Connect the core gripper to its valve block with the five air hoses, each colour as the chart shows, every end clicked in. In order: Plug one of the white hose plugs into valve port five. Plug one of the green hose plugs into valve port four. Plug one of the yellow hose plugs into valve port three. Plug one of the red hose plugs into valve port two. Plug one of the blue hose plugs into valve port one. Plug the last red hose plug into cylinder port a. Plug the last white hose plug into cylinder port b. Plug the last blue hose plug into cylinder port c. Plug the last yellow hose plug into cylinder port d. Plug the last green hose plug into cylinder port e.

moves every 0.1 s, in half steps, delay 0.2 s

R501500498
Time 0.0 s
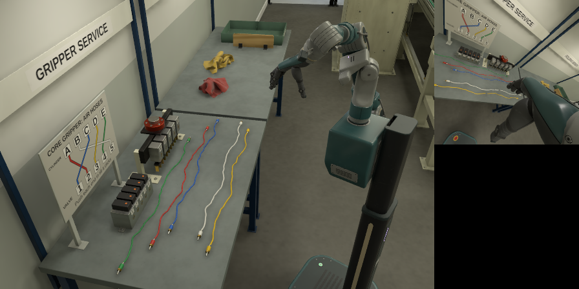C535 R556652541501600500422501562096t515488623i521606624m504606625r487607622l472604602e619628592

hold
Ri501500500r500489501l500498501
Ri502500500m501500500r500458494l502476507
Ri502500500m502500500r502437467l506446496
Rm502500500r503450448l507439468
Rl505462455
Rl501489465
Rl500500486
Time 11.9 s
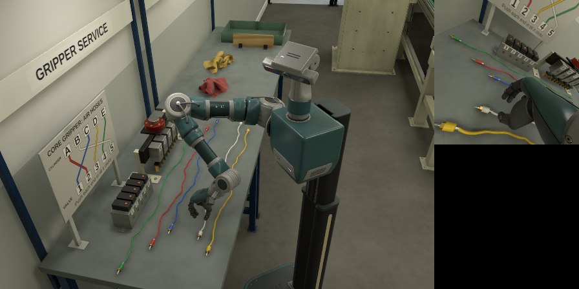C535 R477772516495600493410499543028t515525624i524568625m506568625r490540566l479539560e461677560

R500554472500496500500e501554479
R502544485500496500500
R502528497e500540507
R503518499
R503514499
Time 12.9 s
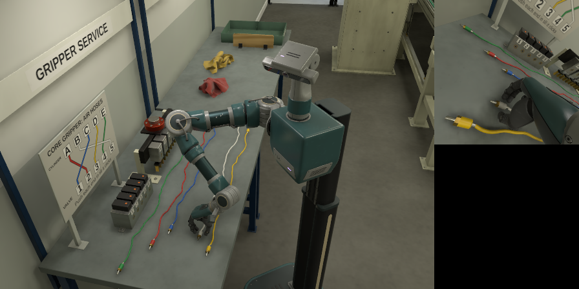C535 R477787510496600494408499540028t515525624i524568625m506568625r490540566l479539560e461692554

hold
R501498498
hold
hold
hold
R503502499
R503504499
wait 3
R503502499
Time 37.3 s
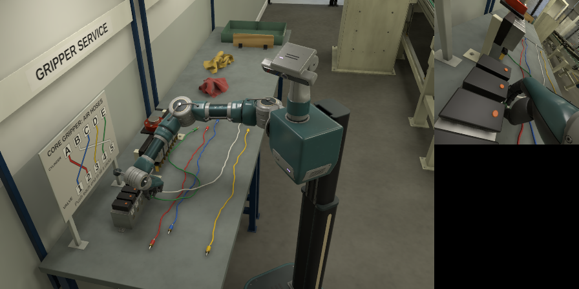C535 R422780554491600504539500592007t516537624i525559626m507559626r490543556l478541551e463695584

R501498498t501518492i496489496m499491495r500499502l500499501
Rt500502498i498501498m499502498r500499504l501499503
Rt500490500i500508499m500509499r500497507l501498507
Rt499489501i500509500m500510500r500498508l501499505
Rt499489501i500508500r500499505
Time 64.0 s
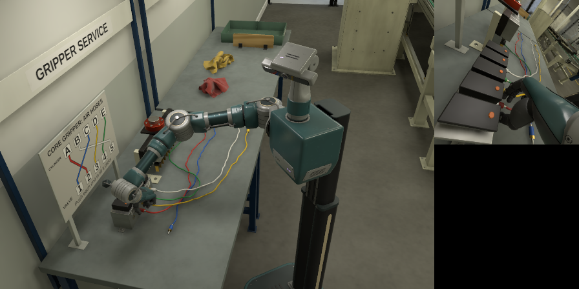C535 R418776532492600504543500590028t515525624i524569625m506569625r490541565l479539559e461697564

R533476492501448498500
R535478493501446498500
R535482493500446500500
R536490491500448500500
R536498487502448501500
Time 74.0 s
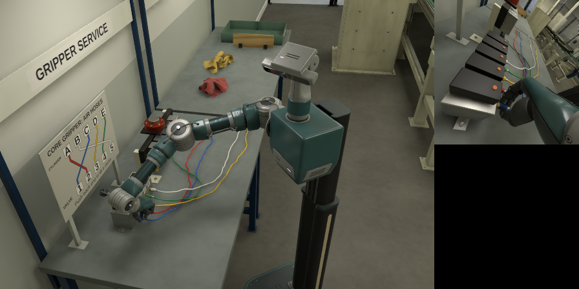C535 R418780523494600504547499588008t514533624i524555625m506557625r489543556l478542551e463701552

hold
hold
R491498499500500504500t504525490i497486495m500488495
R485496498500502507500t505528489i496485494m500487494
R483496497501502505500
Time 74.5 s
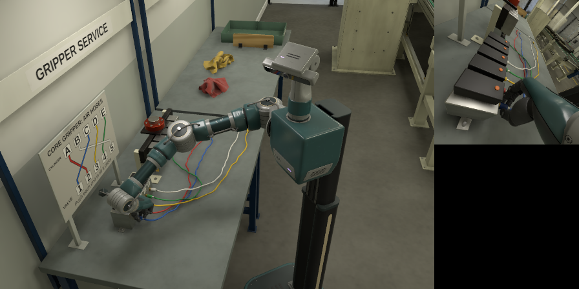C535 R416779523493600505547499589008t513534624i524556625m505558625r489543556l478542551e463702551

R482494499502502508500t505527488i496483493m500486493
R478496498m500485493
R475496499500500507500
R477496500500500507500
hold
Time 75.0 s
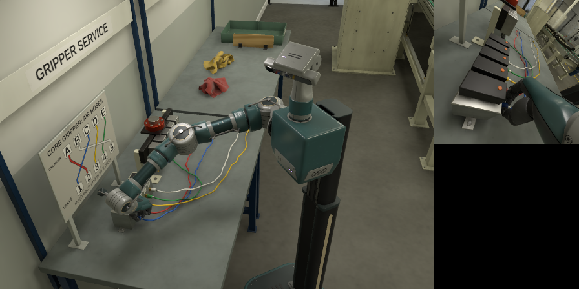C535 R415779523490599506548500588007t513537623i523559627m506560626r489543556l478542551e464703547

hold
R489496498498498499500
R497496498499496495500
R505498496
R515498495
R515498495
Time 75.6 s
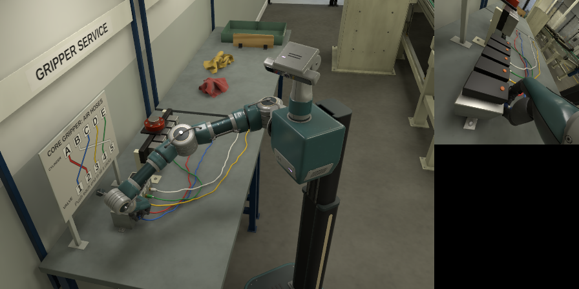C535 R414779523492600506548499588007t513538623i524559627m507561626r489543556l478542551e464703546

hold
hold
R505498496498500499500t504525489
R502498497t502517493i498488495m498490495r500499502l500499501
R502498497t501501499i499500498m499501498r501498506l501499503
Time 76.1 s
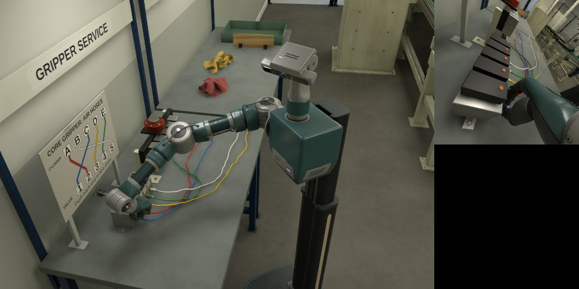C535 R414779523491599506547499588007t515537623i524558627m507559626r489543556l478542551e463702549

Rt501490501i500510499m499508499r500499506l501498507
Rt501488501i500510499m500509499r500498508l501499504
Rt500489501i500509499m500508500r500499505
Rt500495500i500503500m500503500r500499503l500500502
Rt500499500r500500501
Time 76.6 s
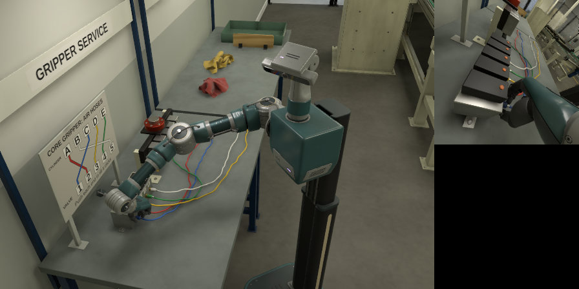C535 R414779522492600505547499588022t515529624i524566625m506566625r490541563l479540556e464702548

Ri500499500m500499500
Rt500501500i500499500l500500501
R504496500
Rl501500501
R503498502
hold
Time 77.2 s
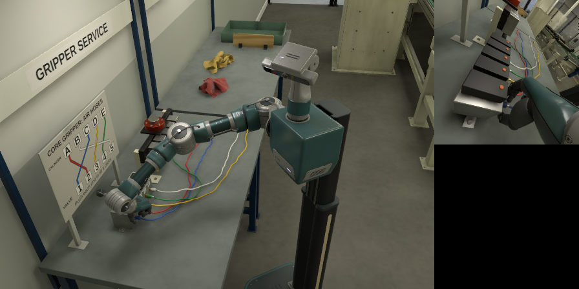C535 R414779522492600505547499588028t515525624i524569625m506569625r490540566l478540559e464702548

hold
hold
R514480497
R526462495
R548450489
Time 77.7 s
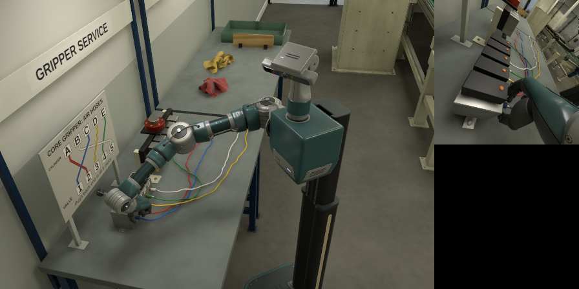C535 R415779523492600505547499588028t515525624i524569625m506569625r490540566l479540559e463702549

R573448483e490448536
R593452476
R605460476
R602470477
R592478478
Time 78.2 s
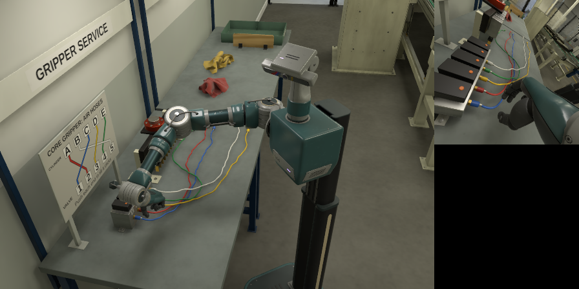C535 R432767518491599505547500588028t515525624i524569625m506569625r490540566l479540559e461691558

R569486483
R547490488
R525496494
hold
hold
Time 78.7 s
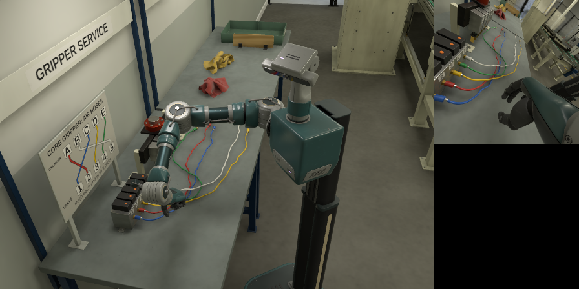C535 R450762514491599505547500588028t515525624i524569625m506569625r490540566l479540559e461688562

R503498499
hold
hold
hold
R502500497
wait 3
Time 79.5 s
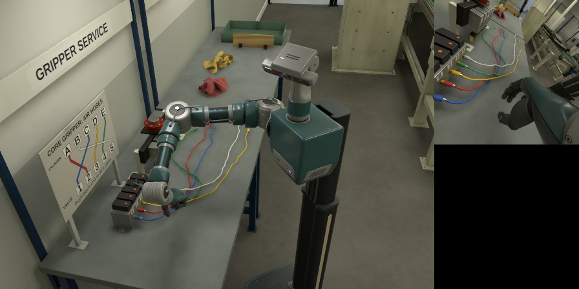C535 R450762514492600505547499588028t515525624i524569625m506569625r490540566l479540559e461688562

B499499500
B497495498
B491487495
B484477492
B478467489
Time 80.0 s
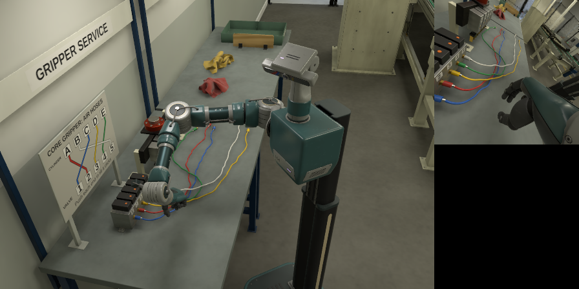C535 R450762515492600505547499588028t515525624i524569625m506569625r490540566l479540559e461688563

B474460486
B470454484
B467451483
B466450483
B467451483
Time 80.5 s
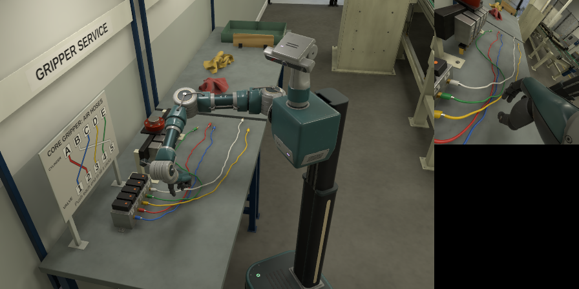C535 R454762546492600506552499586028t515525624i524569625m506569625r490540566l479540559e466688589

B469454484
B471458485
B475464487
B481471490
B487479493
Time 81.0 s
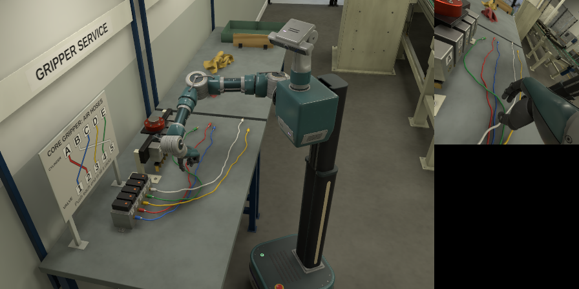C535 R460762581492600506556499583028t515525624i524569625m506569625r490540566l479540559e475688626

B493489496
hold
hold
hold
hold
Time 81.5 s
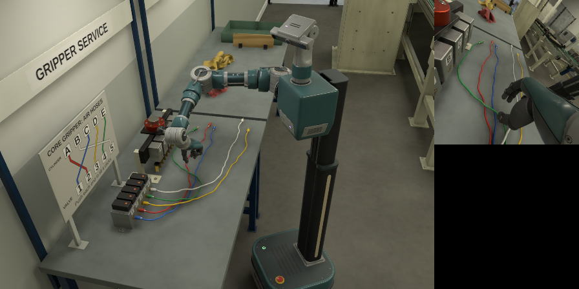C535 R463762594493600506558499581028t515525624i524569625m506569625r490540566l479540559e479688640

hold
hold
hold
hold
R506500517500508500500
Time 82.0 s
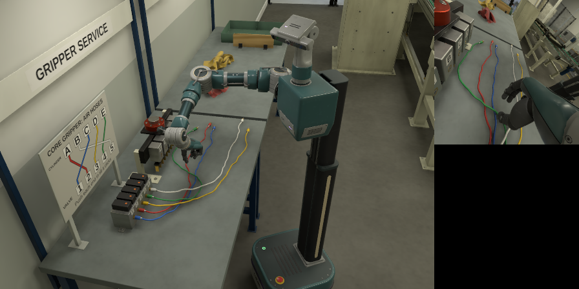C535 R463762594492600506558499581028t515525624i524569625m506569625r490540566l479540559e479688640

R508504542500516500500
R512506570500526500500
R516508591500534500500
R517508604498540499500
R518510611498544499500
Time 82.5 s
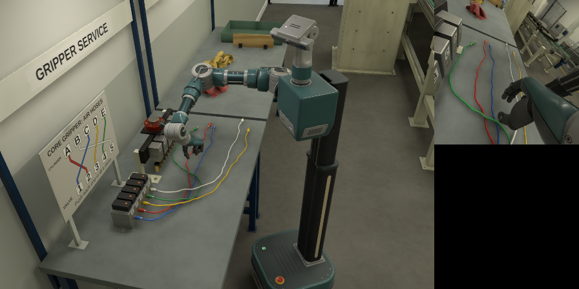C535 R464763606493600507570499572028t515525624i524569625m506569625r490540566l479540559e481689649

R519510612500546500500
R519510612500544500500
R518510613501544498500
R518510613501544498500
R518510613500544500500
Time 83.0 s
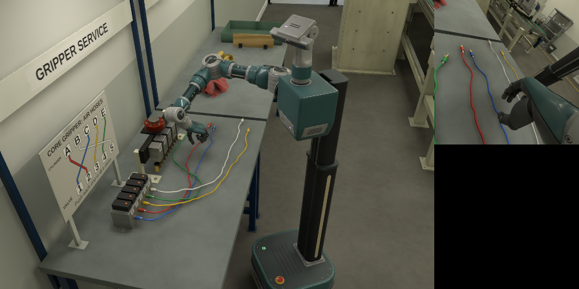C535 R469766636497600508592500538028t515525624i524569625m506569625r490540566l479540559e492690677

R518510613500544500500
R517510612500544500500
R517510612500544500500
R518510613500546500500
R518510613500544500500
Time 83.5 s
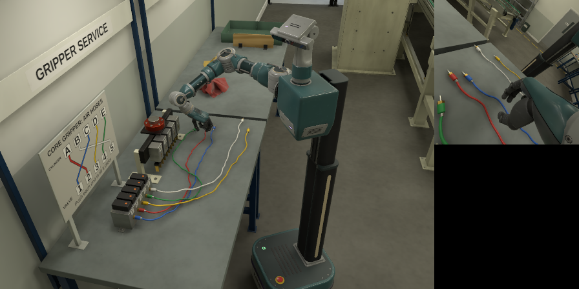C535 R474769667501600508600499497028t515525624i524569625m506569625r490540566l479540559e510691698

R516508605500540500500
R516506591500536500500
R511504567500526500500
R508502542500516500500e504492505
R505502519
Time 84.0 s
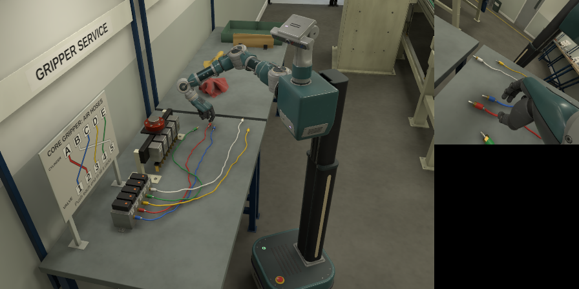C535 R478772696504600506592499460028t515525624i524569625m506569625r490540566l479540559e524692708

R502500504502502501500
hold
hold
R504498498500500500500
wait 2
R501498498
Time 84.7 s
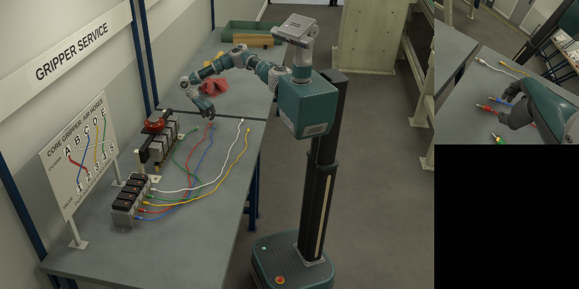C535 R479772700505600506589499455028t515525624i524569625m506569625r490540566l479540559e525691708

hold
hold
R507516509
R508536519500502500500
R510552522
R508558521500502500500
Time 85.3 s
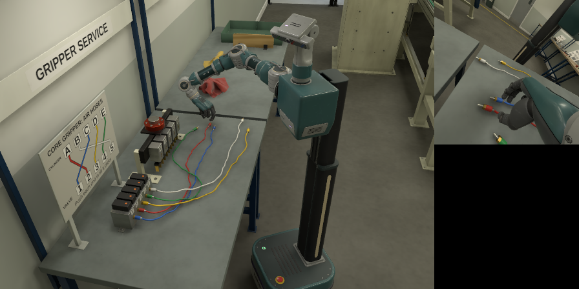C535 R479775701505600506589498455028t515525624i524569625m506569625r490540566l479540559e525691708

R507546511
R503530502
R504518498
R503512499
hold
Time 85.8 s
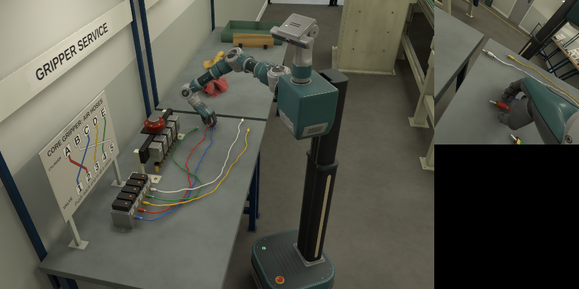C535 R480787704505600506589498454028t515525624i524569625m506569625r490540566l479540559e521694705

hold
Rt500502500i500498500m500499501
R504504500t500504500i500495500m500497501
R504502500t500504500m500497501
Rt500504500i500495500m500497501
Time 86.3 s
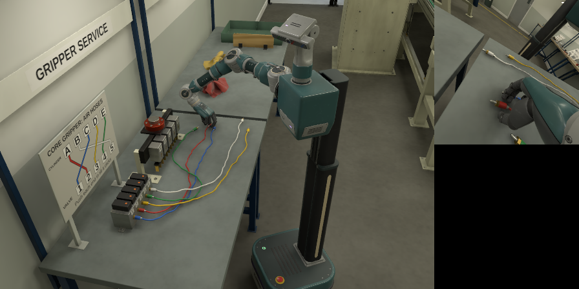C535 R480787704506600505589497454027t515526624i524568625m506567624r490540566l479540559e520695705

Rt500504500i500495500m500496500
Ri500495500m500496500
Rt500504500i500495500m500496500
R504498498t500504500i500495500m500496500
Rt499500500i500498500m500501500
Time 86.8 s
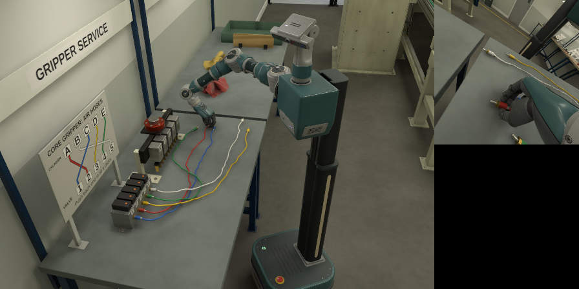C535 R480788705505600506589498454012t515532624i524559625m506560625r490540566l479540559e520695705

Rt500506498i499497499m500498499r500500499
Rt501513496i498495498m500495498r500500497l500500498
Rt502515495i498494497m500494497
Rt502511497i499495498m500496498r500500497l501500497
Rt501511497i499493498m500494498r500500497
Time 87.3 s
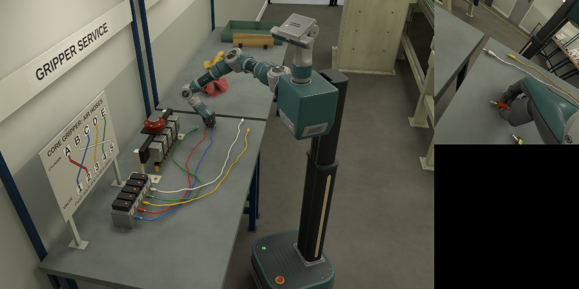C535 R480788705505600506589498454009t515534624i523558626m506558625r490540564l479540558e520695705

R504494498l501500498
R504478498r500500497l500500498
R502458497500494500500
R501442479500480500500t501513496r500501497l500500498
R498436457502466501500
